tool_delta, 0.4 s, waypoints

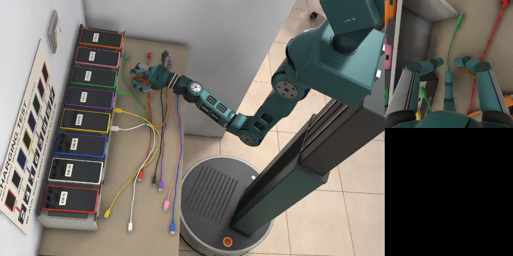R -21 1190 860, -77 54 34, 49 84 -22, 28, tips 0 -22 153, 19 11 153, -20 11 153. Base. Camera 1228, 15 87 47, 99 -17 0

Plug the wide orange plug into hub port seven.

R490504501500500500501t500500500i500500500m500500500 B500500500
